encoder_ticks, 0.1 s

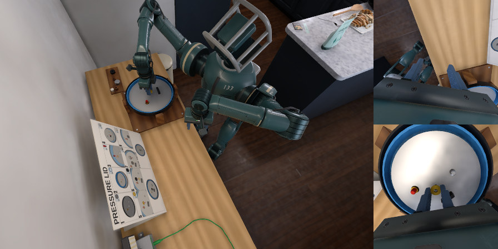R joints -14 130 29 121 -51 79 -82, 346 -272 130, 0 1 -100, -83 -56 0, 24. L joints 139 27 -108 102 -47 89 -77, 371 79 194, 0 0 -100, 58 -82 0, 60. Torso joints 260. Base. Camera 685 273 901, -37 -30 -88, -67 74 3
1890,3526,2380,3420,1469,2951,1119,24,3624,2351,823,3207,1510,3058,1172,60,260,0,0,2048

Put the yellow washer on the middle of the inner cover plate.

1880,3521,2371,3434,1452,2930,1127,0,3624,2351,823,3207,1510,3058,1172,60,260,0,0,2048
